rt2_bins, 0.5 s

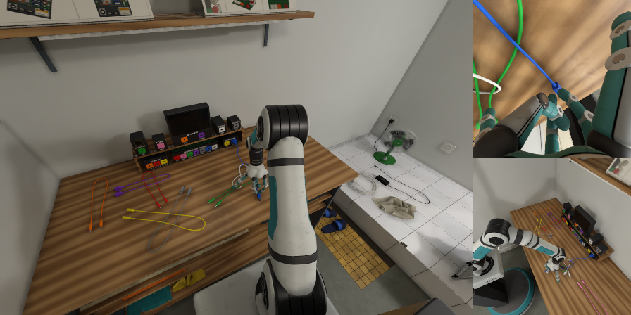R 500 -176 31, -31 5 -95, -94 16 31, 26, tips 0 28 100, 112 -36 130, 11 15 147, -10 14 147, -112 -36 129. Base. Camera 18 152 783, 67 -30 -68, -41 -91 0

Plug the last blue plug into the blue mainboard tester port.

0 125 128 129 129 112 116 215 128 128 128 128 128 128 128 128 128 128 128 128 128 128 128 128 128 128
